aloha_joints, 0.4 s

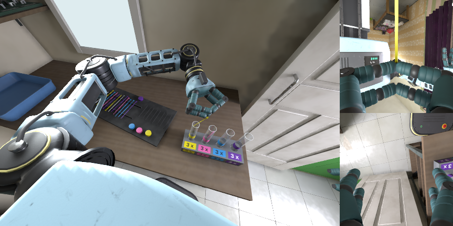R joints 24 125 -18 126 -58 80 110, 327 -385 251, 0 0 -100, 0 100 0, 112, tips 19 -66 131, 19 66 131, -19 66 131, -19 -66 131. L joints 84 38 -82 95 -24 84 7, 336 7 292, -72 -62 -32, 65 -76 0, 0, tips 19 6 109, 19 -7 110, -19 -6 108, -19 5 108. Torso joints 655. Base. Head 26 53. Camera 119 31 566, 53 26 -80, 44 -90 0
[1.460, 0.664, -1.427, 1.667, -0.423, 1.469, 0.117, 0.00, 0.019, 0.006, 0.109, 0.019, -0.007, 0.110, -0.019, -0.006, 0.108, -0.019, 0.005, 0.108, 0.419, 2.185, -0.311, 2.196, -1.013, 1.391, 1.919, 1.00, 0.019, -0.066, 0.131, 0.019, 0.066, 0.131, -0.019, 0.066, 0.131, -0.019, -0.066, 0.131, 0.655, 0.000, 0.000, 0.000, 0.454, 0.933]

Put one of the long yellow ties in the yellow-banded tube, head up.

[1.387, 0.637, -1.506, 1.513, -0.479, 1.547, -0.011, 0.00, 0.019, 0.002, 0.106, 0.019, 0.003, 0.102, -0.019, 0.001, 0.103, -0.019, -0.002, 0.103, 0.419, 2.185, -0.312, 2.198, -1.014, 1.389, 1.919, 1.00, 0.019, -0.066, 0.131, 0.019, 0.066, 0.131, -0.019, 0.066, 0.131, -0.019, -0.066, 0.131, 0.655, 0.000, 0.000, 0.000, 0.454, 0.933]
